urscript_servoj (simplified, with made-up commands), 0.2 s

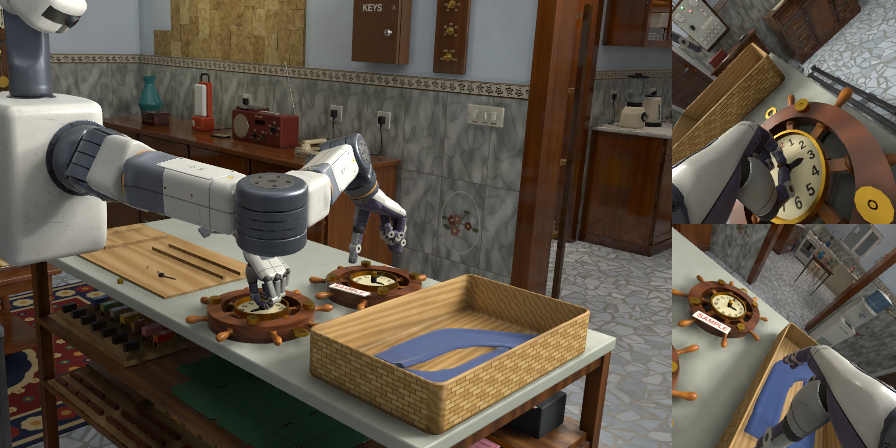R joints 60 82 -56 114 68 -64 34, 521 -398 203, 0 0 -100, 100 0 0, 96, tips 15 -13 123, 24 106 124, 7 106 126, -9 40 66, -21 39 59. L joints 67 9 -89 86 81 -49 -22, 450 -151 30, 1 -2 -100, 7 100 -1, 0, tips 17 -37 105, 19 -54 106, 7 -43 71, -10 -40 62, -21 -39 56. Torso joints 708. Base. Camera -478 -1292 599, 68 69 -25, 71 -70 3
right: servoj([1.0493, 1.4232, -0.9759, 1.9814, 1.1871, -1.1181, 0.5945])
right: rq_move(0)
right: set_thumb([0.015, -0.013, 0.123])
right: set_index([0.024, 0.106, 0.124])
right: set_middle([0.007, 0.106, 0.126])
right: set_ring([-0.009, 0.040, 0.066])
right: set_little([-0.021, 0.039, 0.059])
left: servoj([1.1693, 0.1633, -1.5573, 1.4951, 1.4064, -0.8630, -0.3880])
left: rq_move(255)
left: set_thumb([0.017, -0.037, 0.105])
left: set_index([0.019, -0.054, 0.106])
left: set_middle([0.007, -0.043, 0.071])
left: set_ring([-0.010, -0.040, 0.062])
left: set_little([-0.021, -0.039, 0.056])
set_torso([0.708])
set_base([0.000, 0.000, 0.0000])

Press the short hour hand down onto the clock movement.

right: servoj([1.0503, 1.4233, -0.9754, 1.9808, 1.1885, -1.1191, 0.5933])
right: set_little([-0.021, 0.039, 0.060])
left: servoj([1.1865, 0.1622, -1.5755, 1.4976, 1.4187, -0.8564, -0.3790])
left: set_thumb([0.018, -0.041, 0.104])
left: set_index([0.020, -0.051, 0.105])
left: set_middle([0.007, -0.043, 0.070])
left: set_ring([-0.010, -0.040, 0.061])
left: set_little([-0.020, -0.039, 0.055])
set_base([0.000, 0.000, 0.0001])
